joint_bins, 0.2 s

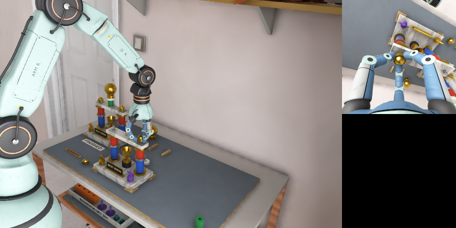R joints 16 14 116 3 43 -100, 397 -112 201, 1 0 -100, 14 99 0, 21, tips 0 -17 146, 17 10 145, -16 9 146. Torso joints 278. Base. Camera -352 -782 754, 74 53 -41, 60 -80 6

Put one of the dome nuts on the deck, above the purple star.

128 128 128 127 128 204 11 128 130 127 126 127 126 130 127 126 128 128 128 128
